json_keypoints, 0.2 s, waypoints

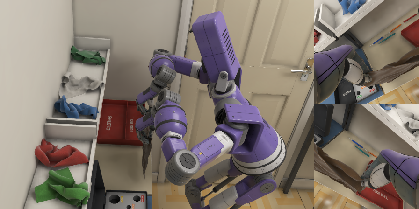R 401 -69 263, -19 0 -98, 98 1 -19, 0, tips 14 37 126, 23 49 125, 4 51 126, -13 47 121. L 400 125 292, -19 -1 -98, -98 -1 19, 0, tips 14 -39 125, 19 -51 126, 3 -47 125, -12 -47 121. Base. Camera 472 1266 1305, -7 -80 -59, -100 1 9
{"right": {"points": [423.4, -68.6, 380.7, 390.8, -68.8, 264.8, 410.4, -68.6, 261.0], "thumb": [14.4, 37.5, 125.6], "index": [22.9, 49.0, 125.2], "middle": [3.5, 51.2, 125.5], "ring": [-12.5, 46.8, 121.4]}, "left": {"points": [423.0, 125.5, 409.8, 389.9, 124.7, 294.0, 409.5, 124.9, 290.1], "thumb": [14.2, -38.6, 124.7], "index": [18.8, -50.7, 125.5], "middle": [3.0, -47.4, 125.5], "ring": [-12.3, -47.1, 121.5]}, "base": [0.0, 0.0, 0.000]}

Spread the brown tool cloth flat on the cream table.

{"right": {"points": [421.1, -69.9, 368.4, 386.6, -69.7, 253.0, 406.3, -69.5, 248.9], "thumb": [17.2, 60.3, 117.4], "index": [20.0, 37.4, 120.9], "middle": [4.5, 46.3, 122.9], "ring": [-12.5, 47.3, 121.1]}, "left": {"points": [420.1, 127.2, 408.6, 385.9, 127.0, 293.2, 406.0, 127.1, 289.0], "thumb": [17.2, -57.7, 117.8], "index": [19.3, -37.6, 120.0], "middle": [4.4, -41.0, 122.0]}, "base": [0.0, 0.1, 0.000]}
